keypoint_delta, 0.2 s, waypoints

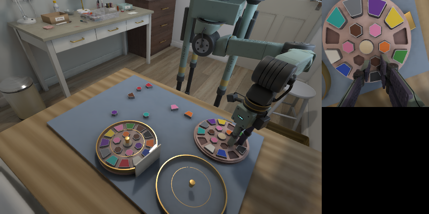R 275 430 346, 0 100 0, 87 0 49, 21. Base. Camera 1257, 4 66 75, 100 -7 0

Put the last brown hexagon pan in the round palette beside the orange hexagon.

R500498500487500493513500507 B500500500
